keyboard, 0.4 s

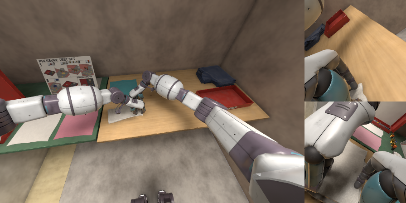R -131 675 544, -2 99 -10, -97 -5 -25, 23, tips 21 28 154, 22 89 155, 9 54 93. L -102 673 450, -1 100 9, -98 1 -21, 11, tips 21 -36 153, 23 -81 155, 9 -54 90. Base. Camera 700, 0 77 64, 100 0 0

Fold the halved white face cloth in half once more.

R> x1 L> d4 r3 w1 z8 thumb 0 7 0 index -1 -6 0 middle -1 0 3
